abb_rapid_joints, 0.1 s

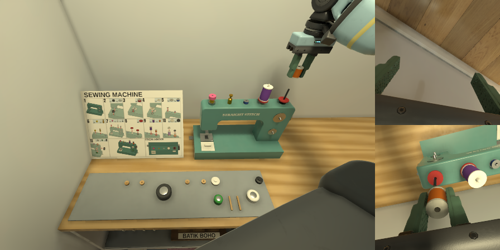R joints 123 64 -85 63 88 -108 20, 499 -570 1140, 0 1 -100, 35 94 1, 26. L joints 3 7 0 31 2 -14 90, 46 355 372, 3 12 -99, -100 1 -3, 110. Torso joints 467. Base. Head -22 43. Camera 150 -31 1391, 68 -27 -68, -38 -93 0
T_ROB_R: MoveAbsJ [123.0,64.1,-85.3,63.4,88.3,-108.4,20.1], vmax, fine, tool0;
T_ROB_R: g_MoveTo 26.3;
T_ROB_L: MoveAbsJ [3.4,7.4,0.1,31.1,1.8,-14.4,89.9], vmax, fine, tool0;
T_ROB_L: g_MoveTo 110.0;
Set_torso [467.3];
Set_base [0.0,0.0,0.0];
Set_head [-22.0,43.0];

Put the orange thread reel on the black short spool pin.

T_ROB_R: MoveAbsJ [122.3,64.0,-85.5,62.0,87.4,-107.5,18.6], vmax, fine, tool0;
T_ROB_R: g_MoveTo 21.5;
Set_base [0.1,0.2,0.0];
